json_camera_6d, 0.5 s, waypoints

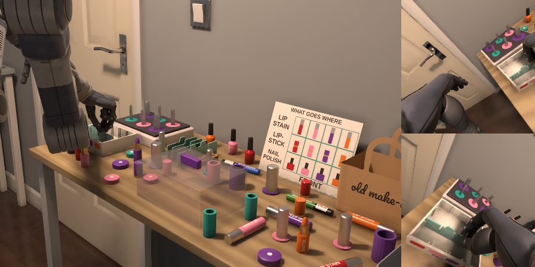R -296 -18 1455, 2 90 43, 74 -30 61, 0, tips 14 40 124, 23 52 125, 6 53 125, -10 42 56, -22 41 51. L -499 -176 1520, -2 94 33, -70 22 -68, 96, tips 15 12 123, 21 -106 124, 4 -106 125, -13 -107 122, -28 -104 102. Base. Camera 539, 2 -94 -33
{"right": {"position": [-0.296, -0.018, 1.455], "rotation": [-0.675, -0.305, 0.671, 0.737, -0.298, 0.606], "gripper": 0.000, "thumb": [0.014, 0.040, 0.124], "index": [0.023, 0.052, 0.125], "middle": [0.006, 0.053, 0.125], "ring": [-0.010, 0.042, 0.056], "little": [-0.022, 0.041, 0.051]}, "left": {"position": [-0.499, -0.176, 1.520], "rotation": [0.716, 0.243, -0.655, -0.698, 0.223, -0.680], "gripper": 0.096, "thumb": [0.015, 0.012, 0.123], "index": [0.021, -0.106, 0.124], "middle": [0.004, -0.106, 0.125], "ring": [-0.013, -0.107, 0.122], "little": [-0.028, -0.104, 0.102]}, "base": [0.000, 0.000, 0.000]}

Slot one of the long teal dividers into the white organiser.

{"right": {"position": [-0.296, -0.011, 1.458], "rotation": [-0.675, -0.306, 0.671, 0.737, -0.299, 0.606], "gripper": 0.003, "thumb": [0.015, 0.037, 0.124], "index": [0.023, 0.056, 0.126], "middle": [0.006, 0.056, 0.125], "ring": [-0.011, 0.042, 0.056], "little": [-0.021, 0.040, 0.052]}, "left": {"position": [-0.499, -0.176, 1.520], "rotation": [0.716, 0.244, -0.655, -0.698, 0.223, -0.680], "gripper": 0.096, "thumb": [0.015, 0.012, 0.123], "index": [0.021, -0.106, 0.124], "middle": [0.004, -0.106, 0.125], "ring": [-0.013, -0.107, 0.122], "little": [-0.028, -0.104, 0.102]}, "base": [0.000, 0.000, 0.000]}
